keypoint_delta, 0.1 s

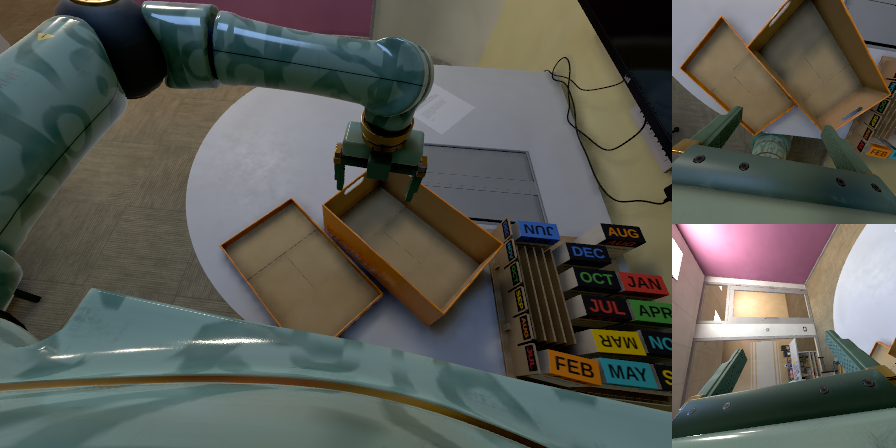R 239 78 395, -66 22 72, 36 93 4, 110. L 68 424 316, 0 100 0, 98 0 -20, 110. Base. Head 11 60. Camera 773, 0 87 50, 100 0 0

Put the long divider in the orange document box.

R516535489488583498546550462 L500500500 B500500500
